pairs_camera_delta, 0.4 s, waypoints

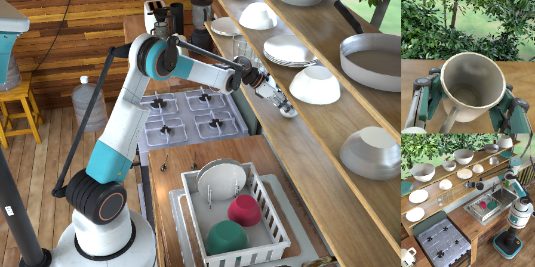R 348 -120 1552, 82 47 32, -5 62 -78, 69. Camera 1334, 0 -78 -62

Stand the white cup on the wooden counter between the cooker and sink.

position x=-1 y=-5 z=-5 rotation rx=-0.2 ry=+0.2 rz=-0.3 grip=-10
